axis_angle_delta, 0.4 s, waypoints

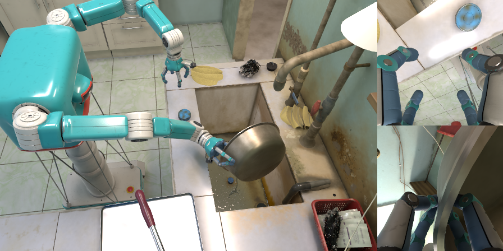R 677 -319 148, 60 -80 9, 66 55 50, 1, tips 0 -7 120, 7 0 120, 0 7 120, -9 0 120. L 501 130 166, 1 0 -100, 26 -97 0, 80, tips 0 46 123, 46 0 123, 0 -47 123, -46 0 123. Camera 459 -843 1083, 6 60 -79, 99 -11 -1

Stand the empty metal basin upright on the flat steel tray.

right position: -0.1 0.1 0.1; rotation: -0.90 -0.43 -0.11 2.5; gripper: 0.0; thumb: 0.0 2.3 -2.0; index: -3.2 0.0 -3.2; middle: 0.0 -3.1 -3.3; ring: 3.3 0.0 -3.3
left position: 0.0 0.0 0.0; gripper: 8.0; thumb: 0.0 0.0 0.0; index: 0.0 0.0 0.0; middle: 0.0 0.0 0.0; ring: 0.0 0.0 0.0
